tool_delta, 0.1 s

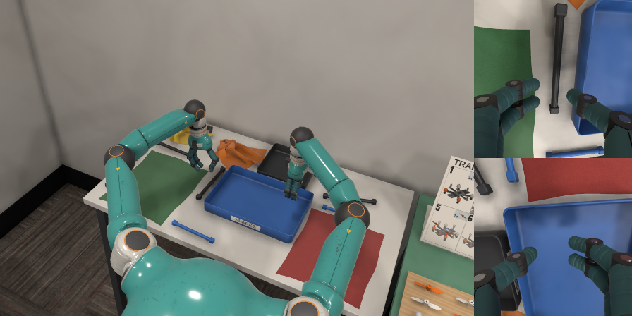R 249 1059 1122, 5 100 7, -45 8 -89, 36, tips 0 -27 145, 12 26 146, -12 26 146. L -65 1073 1244, 15 99 -6, 87 -16 -46, 31, tips 0 25 146, 12 -23 147, -12 -23 147. Base. Camera 1163, 3 64 77, 100 -5 0

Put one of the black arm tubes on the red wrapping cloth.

R499479505502499485501t500500501i500500500m500500500 L510503503499500501501t500500501i500500500m500500500
